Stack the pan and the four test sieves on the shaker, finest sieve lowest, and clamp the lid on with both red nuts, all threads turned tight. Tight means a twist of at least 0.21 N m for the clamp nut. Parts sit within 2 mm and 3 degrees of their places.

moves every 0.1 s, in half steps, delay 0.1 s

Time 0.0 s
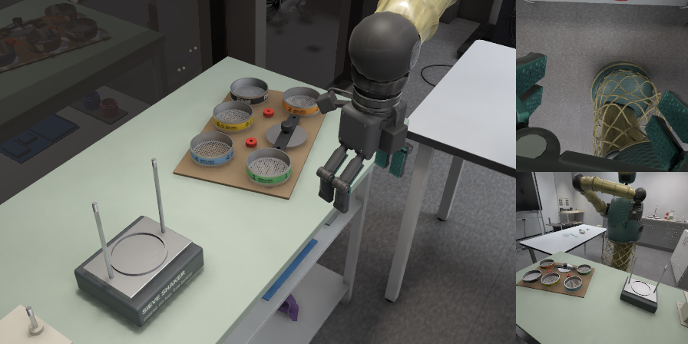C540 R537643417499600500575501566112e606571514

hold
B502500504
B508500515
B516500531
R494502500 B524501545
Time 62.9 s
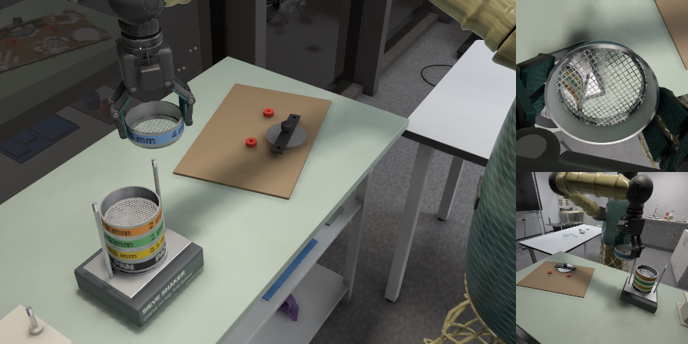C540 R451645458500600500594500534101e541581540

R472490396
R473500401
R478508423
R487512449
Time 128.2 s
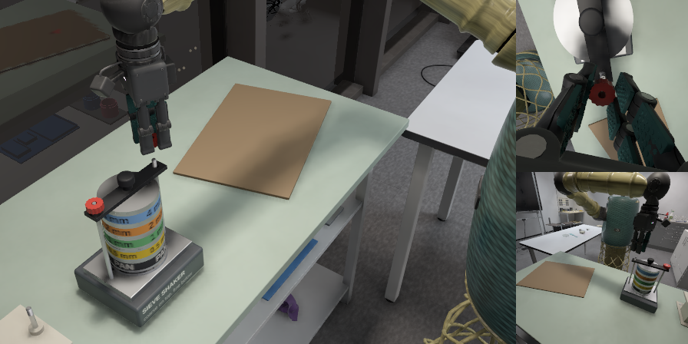C540 R453643445500600500452500588025e535581532

R501522499
R501508499
hold
hold
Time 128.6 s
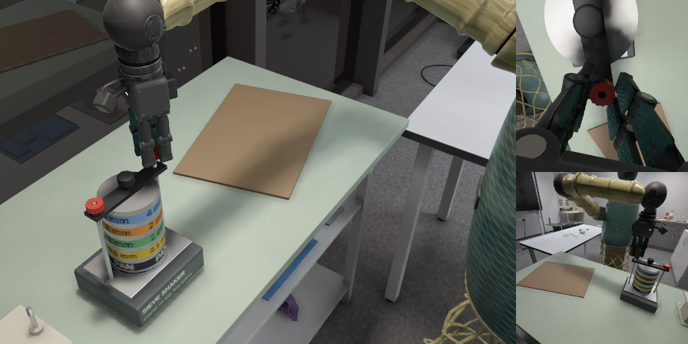C540 R453648445500600500452500587025e535583533

R500500500
R500504500
R499508501
R499510501
R500512500
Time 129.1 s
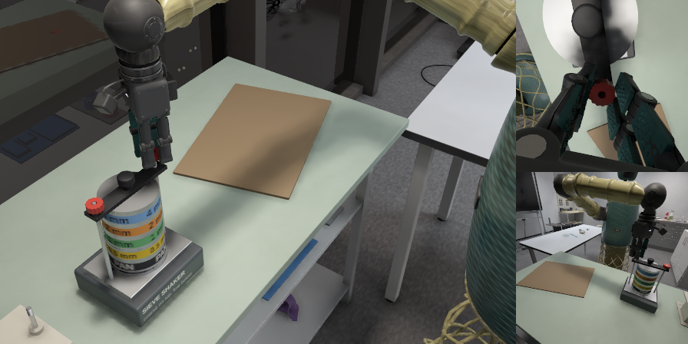C540 R453649445500600500452500587025e535584533

R500510500
R501510499
R501510499
R500510500
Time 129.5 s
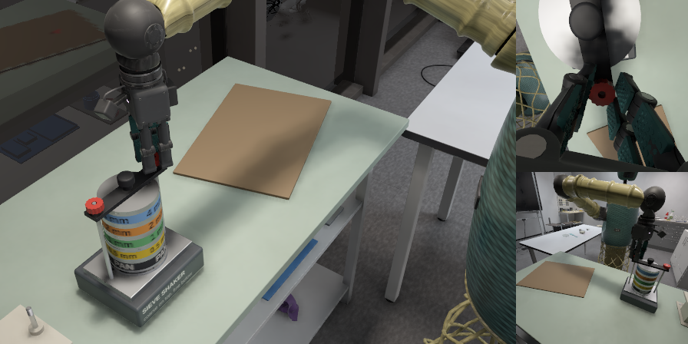C540 R453652445500600500452500588025e534585533

hold
R500500500
hold
hold
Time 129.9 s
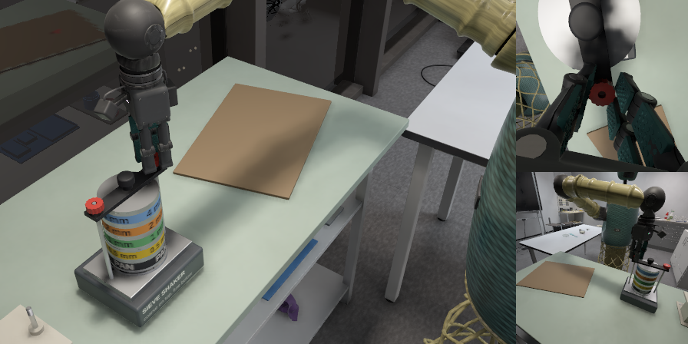C540 R453652445500600500452500588025e534585533

hold
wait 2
R501500501500544500500
R501500501501588499500
R501500501501606499500
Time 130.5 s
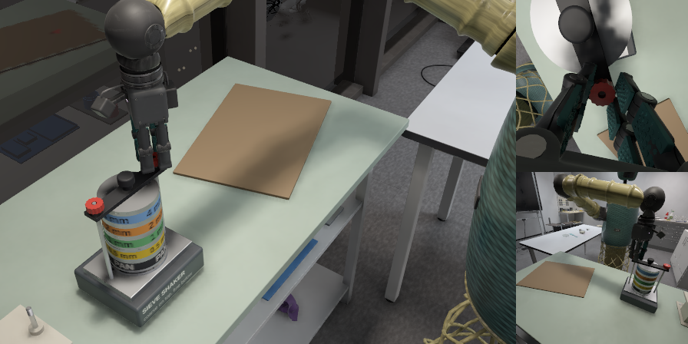C540 R453652445500600499472500596025e534584533

R501500501503608500500
R501500501503606500500
R501500501501606501500
R501500501501606501500
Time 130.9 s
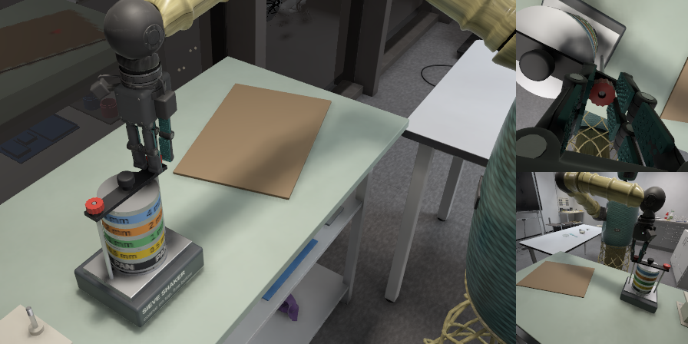C540 R453652445500600500549500587025e536577530

R501500501501608499500
R501500501501608499500e510456473
R501500501503606500500
R500500503503606500500
